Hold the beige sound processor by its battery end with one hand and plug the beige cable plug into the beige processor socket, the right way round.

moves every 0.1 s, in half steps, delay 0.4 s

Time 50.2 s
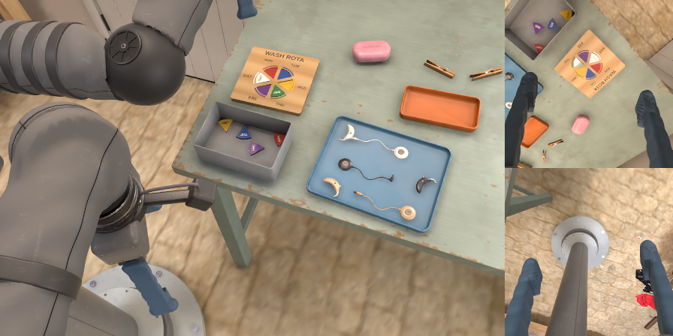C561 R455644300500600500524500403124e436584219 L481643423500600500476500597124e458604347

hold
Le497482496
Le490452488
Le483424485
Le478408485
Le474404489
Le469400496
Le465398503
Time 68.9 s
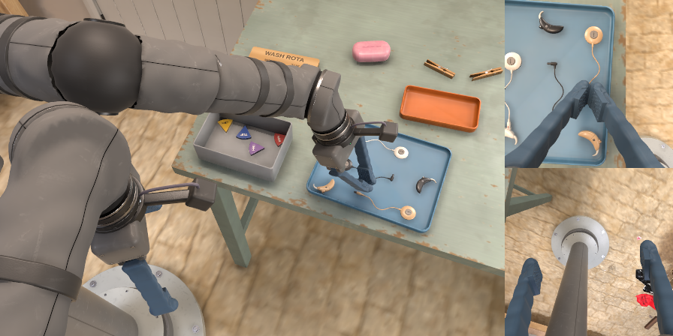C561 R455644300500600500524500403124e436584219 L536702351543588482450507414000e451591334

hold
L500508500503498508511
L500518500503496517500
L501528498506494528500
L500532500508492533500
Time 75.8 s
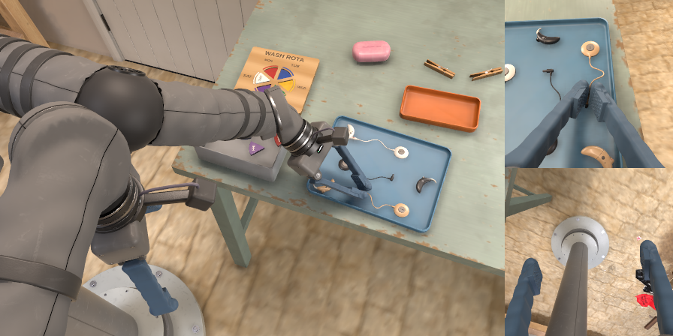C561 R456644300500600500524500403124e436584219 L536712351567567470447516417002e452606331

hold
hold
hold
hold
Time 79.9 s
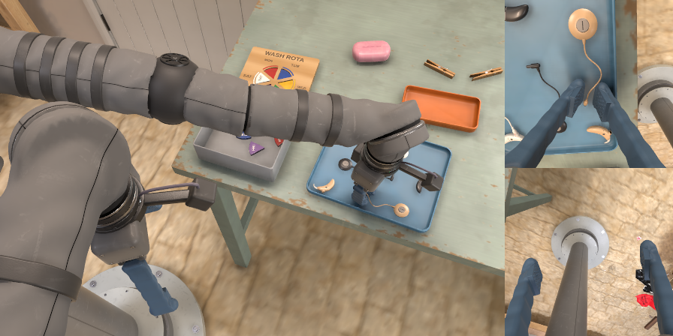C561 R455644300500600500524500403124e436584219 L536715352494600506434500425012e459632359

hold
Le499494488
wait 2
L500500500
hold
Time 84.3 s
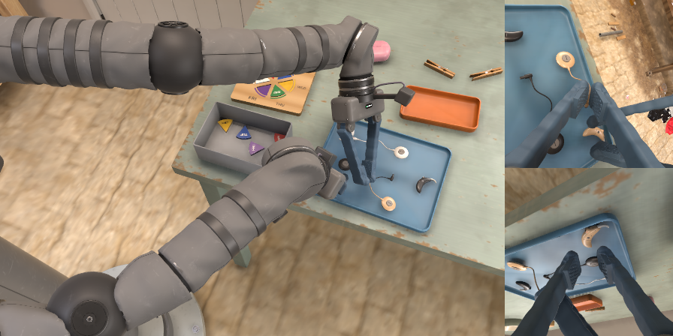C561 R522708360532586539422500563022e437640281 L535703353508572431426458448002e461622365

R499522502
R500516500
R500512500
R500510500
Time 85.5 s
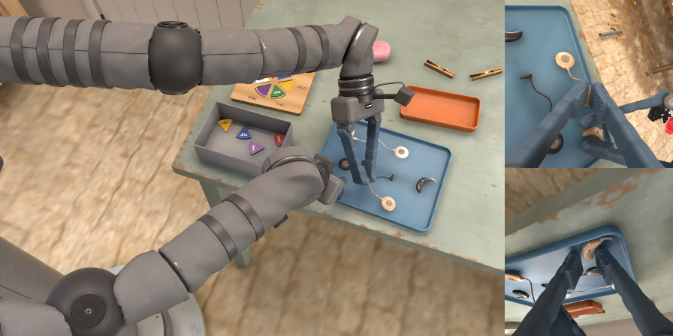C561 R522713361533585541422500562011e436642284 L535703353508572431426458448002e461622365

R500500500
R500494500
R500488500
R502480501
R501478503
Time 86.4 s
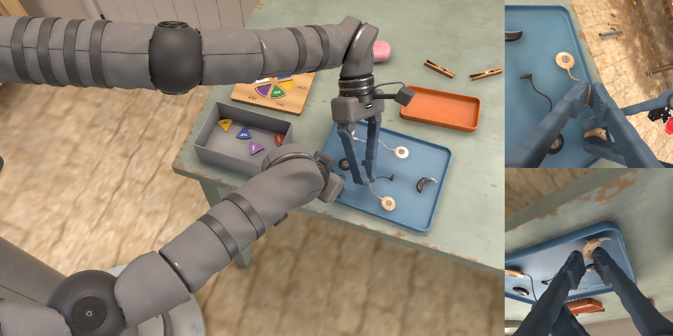C561 R522710361533585541422500563011e437641282 L536703353508572431426458448002e461622365

hold
R500498500500490496500
R500494500500478491500
R500492500499468484500e510504467
R502492501500460478500
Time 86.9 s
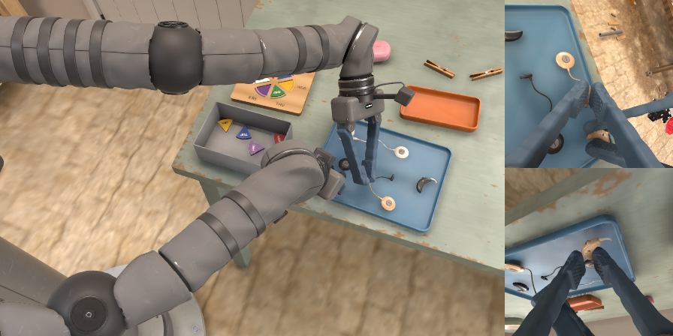C561 R522709361533585541422500563011e437641282 L535703353508572431426458448002e461622365

R501492503499458475500
R500494500500456473500
R499494502500456473500
R499496502501458471500
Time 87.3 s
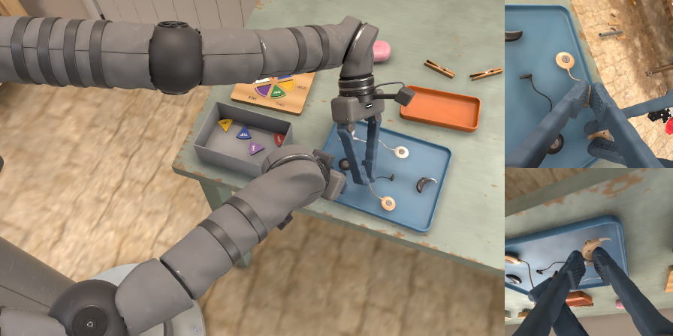C561 R522708361533583546413507549011e438641277 L535703353508572431426458448002e461622365

R501496503501458471500
R499496502500458469500
R500496500500460469500 L497498501
R500498500501460467500 L496496500
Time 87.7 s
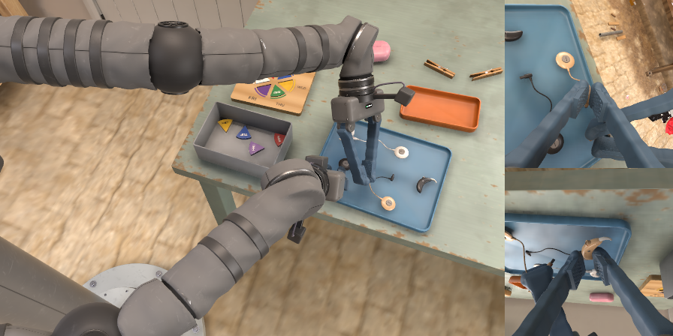C561 R522707361533578554406523525011e439644271 L535703353508572431426458448002e461622365

R499498502501462467500 L496494500
R500500500501462467500 L496494500
R499498502500464464500 L496494500
R499500502500464464500 L495496502
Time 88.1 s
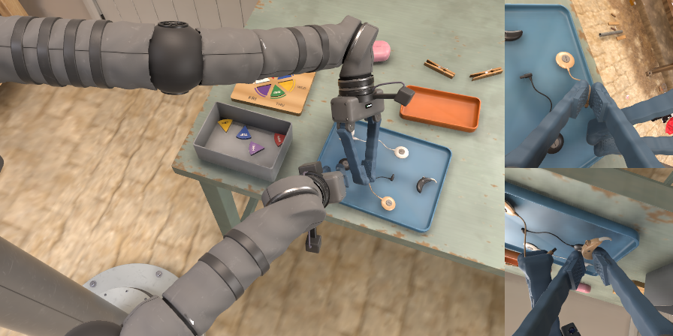C561 R522707362533572562409541502011e438647267 L535703353508572431426458448002e461622365

R500498500501464462500 L496496500
R499500502501464462500 L496496500
R500500500501466462500 L496494500
R499500502502468461500 L496494500
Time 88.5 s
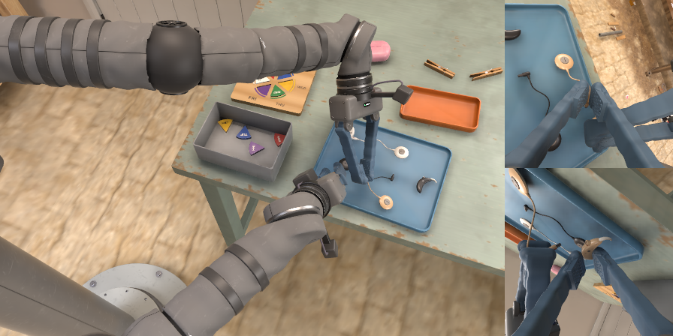C561 R522706362533565569421559482011e438650264 L534702353508572431426458448002e461620364

R500500500500468460500 L496494500
R500500500500470460500 L496496500
R500498500500474464500 L495496502
R499502502501480471494 L495496502
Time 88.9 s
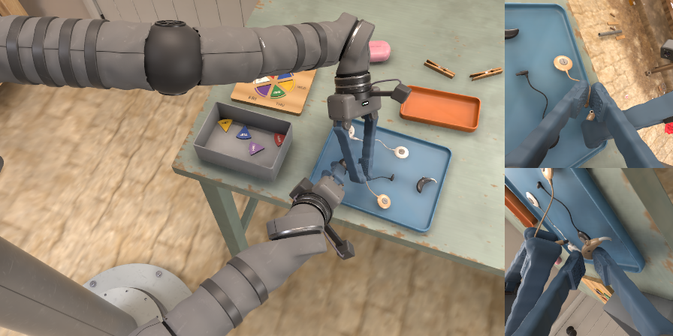C561 R522706362532557575441574468011e436654263 L534701353508572431426458448002e461619363

R499500502502488483494
R500500500502496492494
R500500500
R500500500500500500500 L500500500498498499500
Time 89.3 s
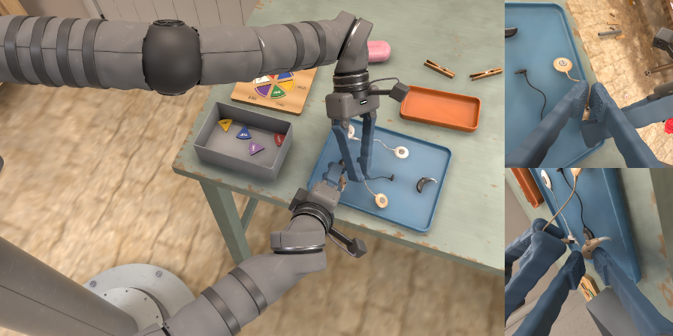C561 R522706362531551580465585460011e434657263 L533700353508572431426458448002e461618362

L500500500
hold
hold
R502502501494506499500 L498502499
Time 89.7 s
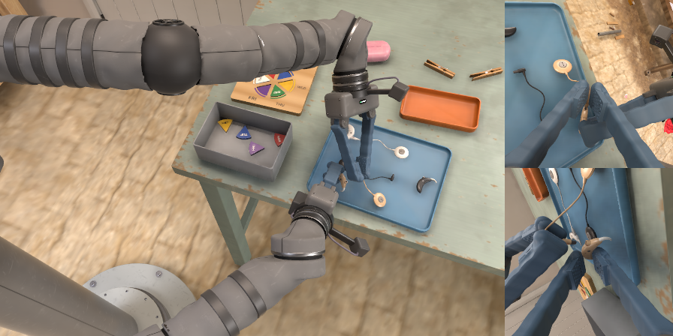C561 R522706362531549581469586460010e434658263 L533700353508572431426458448002e461618361

R504502502489512499500 L498504499
R505504503486516497500 L496506498
R504504502486518497500 L497506496
R504504502486518497500 L497506496
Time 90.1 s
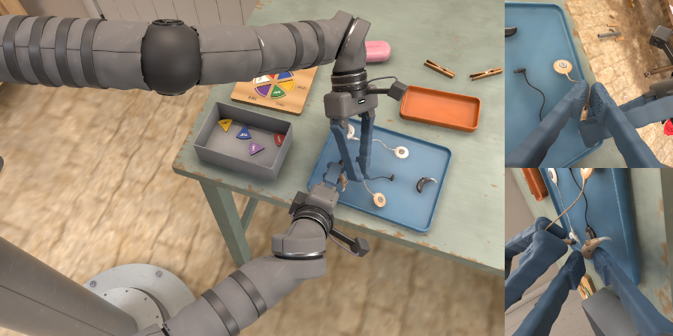C561 R522706362531550581468586459010e434657263 L532700353509571431426458447002e461617361

R504502502487518498500
R504500502492512498500 L498504499
hold
hold
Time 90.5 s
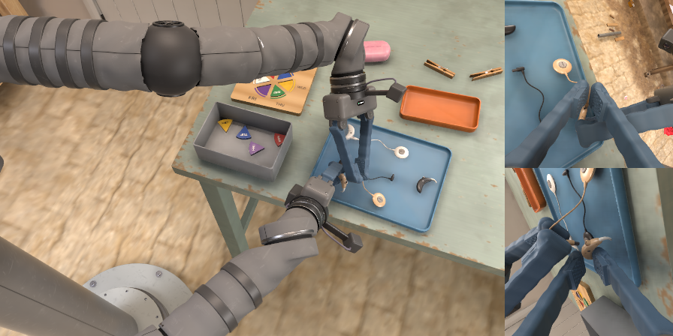C561 R523707363540556573465583456010e436655260 L532701353509571430426458447002e461618361

hold
hold
hold
L499502502499498502500e499510497
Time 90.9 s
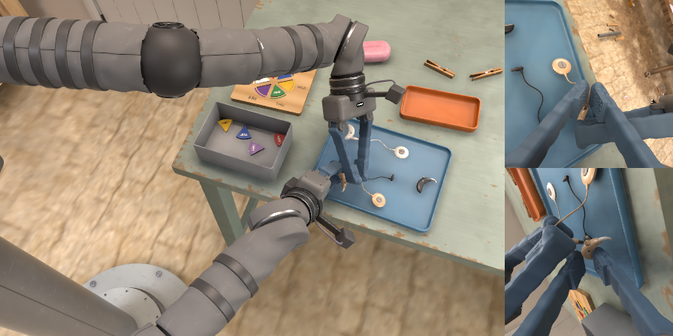C561 R523707363544558568463581455010e436654260 L532701353509571430426458447002e461618361

L497504501e498514495
Le497516492
L497504501
L497504501
L497506501
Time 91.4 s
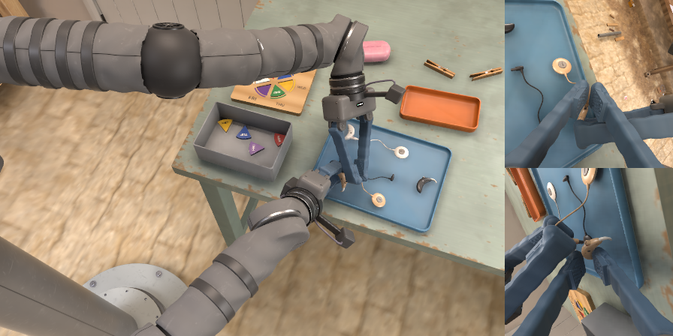C561 R523707363544558568463581455010e436654260 L532702353509571430427457447002e461619360

hold
L497504501
hold
hold
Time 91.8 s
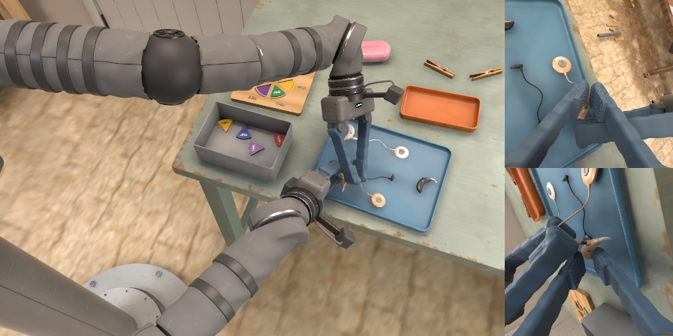C561 R523707363544558568463581455010e436654260 L531702353509571430427457447002e461620359

hold
L500502500500498500500
hold
L500502500503498499500
hold
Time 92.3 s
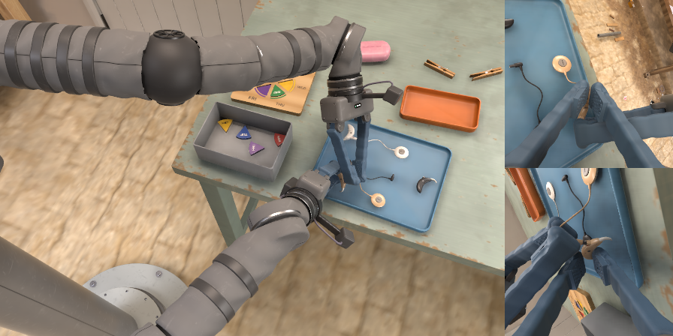C561 R523707363544558568463581455010e436654260 L531703353509571430427457447002e461620359

L498502499
hold
hold
L498504499
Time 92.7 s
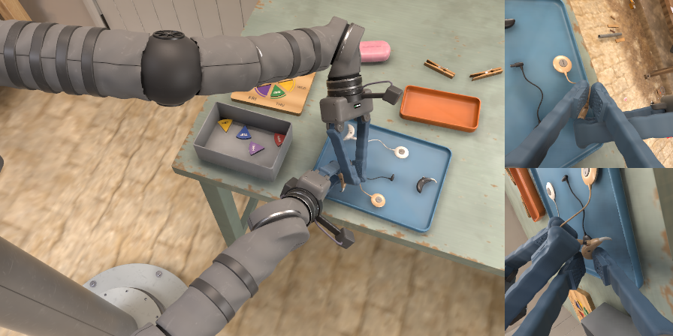C561 R523707363544558568463581455010e436654260 L531703353510572431427458446002e461620358

hold
hold
L497506501
hold
hold
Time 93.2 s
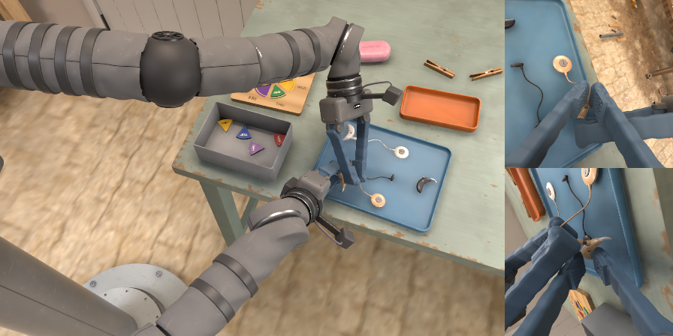C561 R523707363544558568463581455010e436654260 L531703353510572431427458446002e461620358

hold
L498504499507506504500
L499504497513510504500
L497504496513510504500
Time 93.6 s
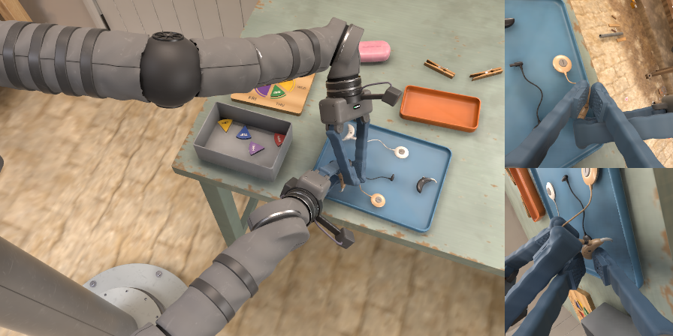C561 R523707363544558568463581455010e436654260 L531703353510572431427458446002e461620358

L496504498
L497504501502502501500
hold
L499504502
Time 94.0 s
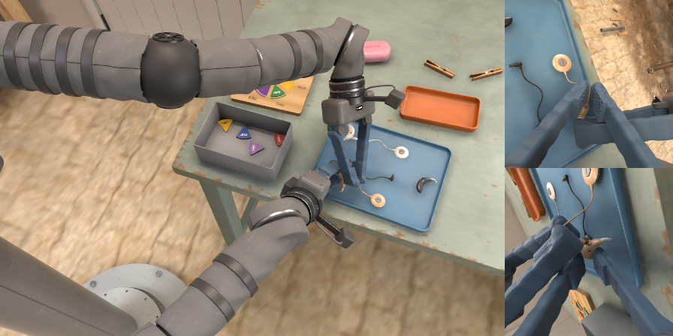C561 R523707363544558568463581455010e436654260 L531703352506575435426460447002e460620357

hold
hold
hold
L500502500
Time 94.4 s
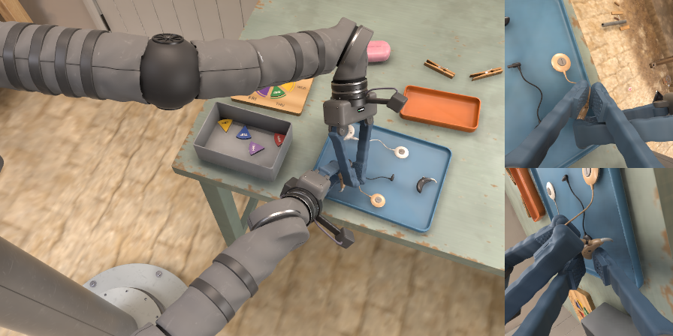C561 R523707363544558568463581455010e436654260 L531703352505576435425460447002e460621357

L500500500
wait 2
R500500500500500500510
R500500500500500500508
hold
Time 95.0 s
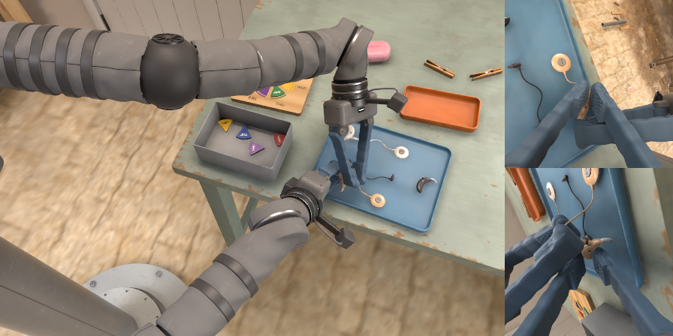C561 R523707363544558568463581455010e436654260 L531703352505576435425460447002e460621357

L500500500
hold
hold
hold
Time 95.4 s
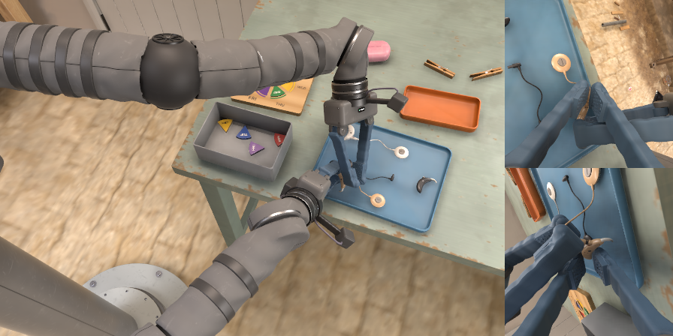C561 R523707363544558568463581455019e436654260 L531704352505576435425460447002e460621358

hold
Re505492498
Re513472495
Re521456493
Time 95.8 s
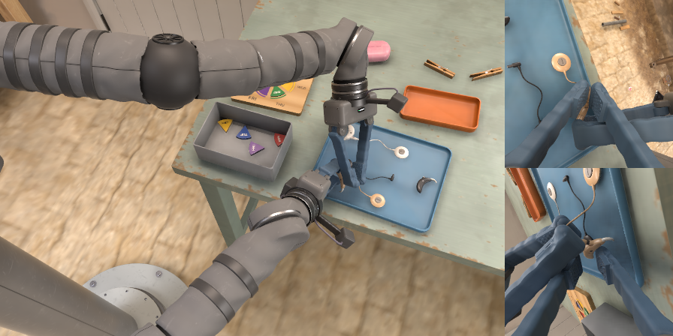C561 R523707363544558568463581455018e436654260 L531704352505576435425460447002e460621357

Re525444494
Re524442501
Re522442504
Re518444509
Re514448512
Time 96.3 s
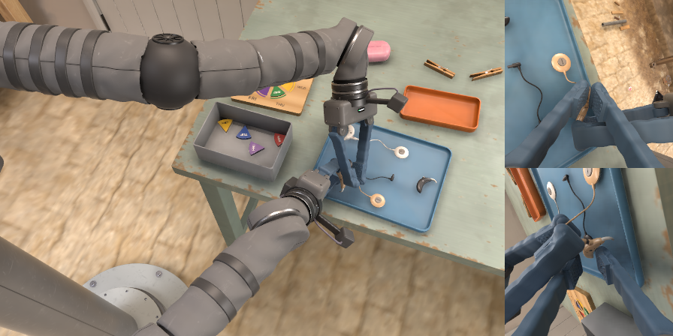C561 R523707363544558568463581455018e439648259 L531703352505576435425460447002e460621357

R500498500e513454515
Re510458516
hold
Re505470513
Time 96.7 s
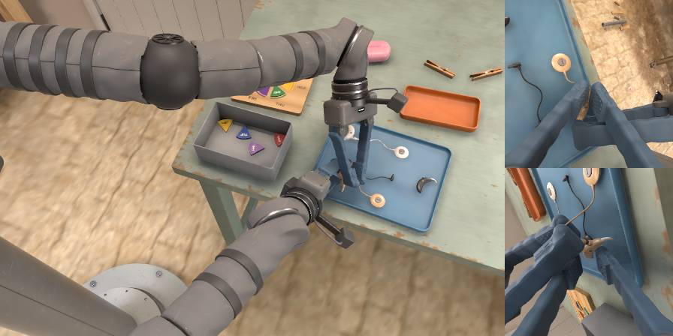C561 R523707363544558568463581455018e443638260 L531703352505576435425460447002e460621357

hold
Re504474515
hold
Re503480513
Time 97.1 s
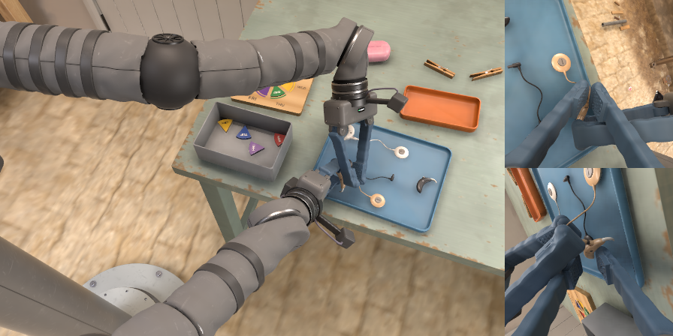C561 R523707363544558568463581455018e444633263 L531703352505576435425460447002e460621357

hold
Re501484512
hold
hold
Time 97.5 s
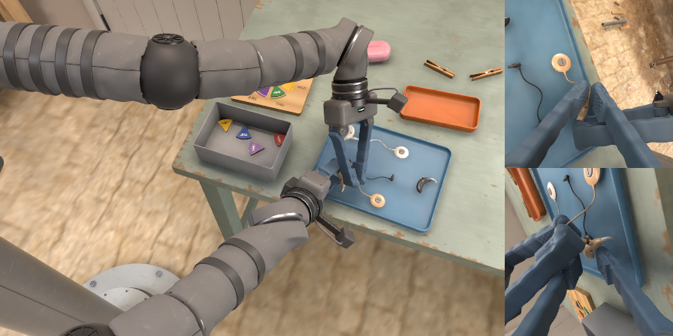C561 R523707363544558568463581455018e444629265 L531703352505576435425460447002e460621357

Re500490509
hold
R502500501501502498500
R504502500501510494500
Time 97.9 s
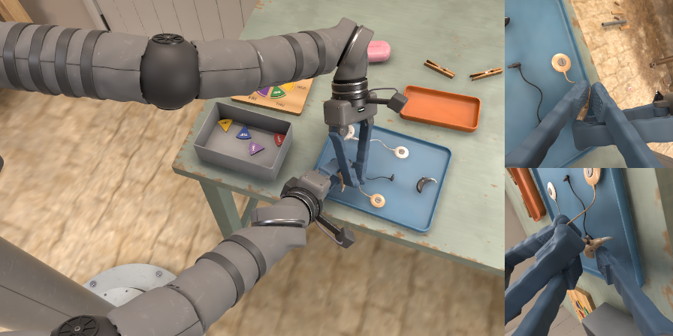C561 R523707363544558568463581455018e444627266 L531703352505576435425460447002e460621357

R504502500501518489500
R504502500501524485500e500498504
R504502500500526482500e497506505
R507506499500528482500
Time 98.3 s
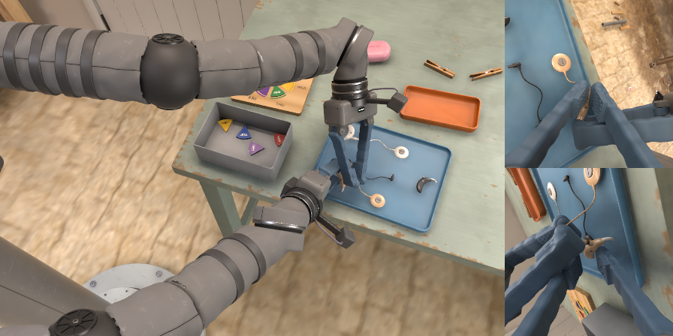C561 R523707363545558568463581455018e444626267 L531703352505576435425460447002e460621357

R507506499501526485500
R504502500501518489500
R503500499501510494500
hold
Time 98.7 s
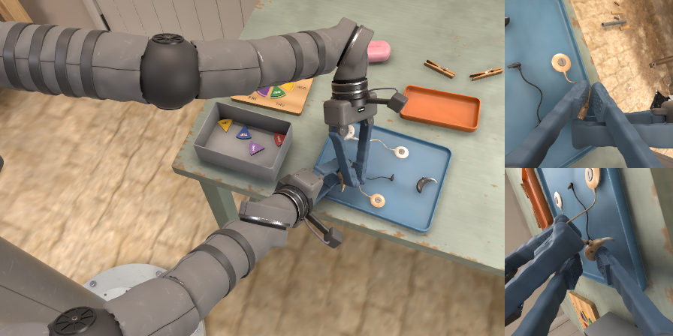C561 R524708363559553561465585460018e444627268 L531703352505576435425460447002e460621357

R500500500501500498481
R500500500500500500500
hold
hold
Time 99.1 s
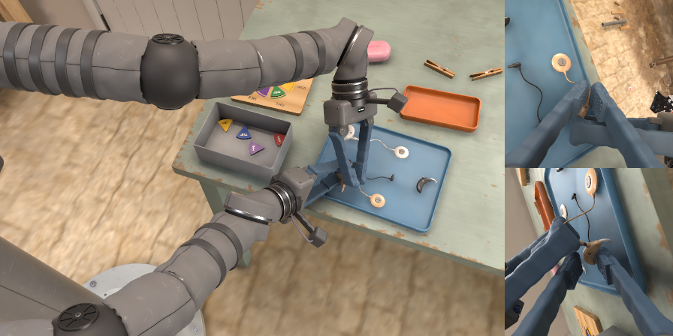C561 R525708363568549555466587464018e444629269 L531703352505576435425460447002e460621357

hold
hold
hold
hold
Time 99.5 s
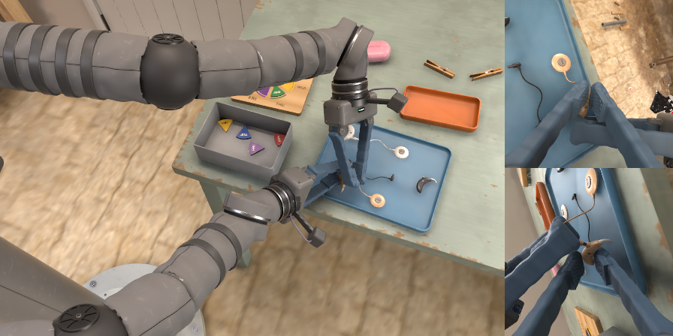C561 R525708363568549555466587464011e444629269 L531703352505576435425460447002e460620357

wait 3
R503498499
hold
hold
L497500501499500493500
L497500501496500485500
L497500501496500485500
L497502501
L497504501
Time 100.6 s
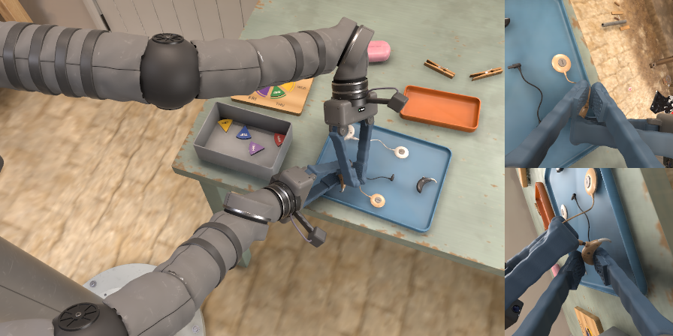C561 R525708363568549555466587464011e444629269 L531703352506576435425460447002e460620357

L496506500
hold
hold
R503498499
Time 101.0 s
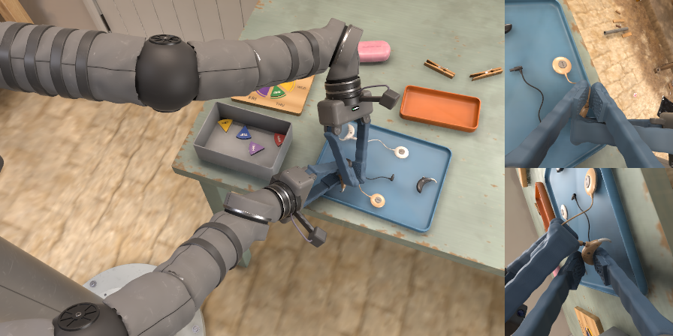C561 R525708363568549555466587464011e444629269 L531703352511574434423464448002e460619355

hold
hold
L498506499501500503500
L498506499502498505500
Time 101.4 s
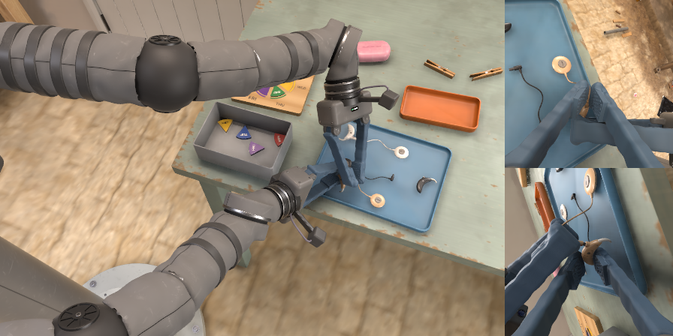C561 R525708363568549555466587464011e444629269 L530703352511574434423464448002e460619355

L498508499
hold
L496506500
hold
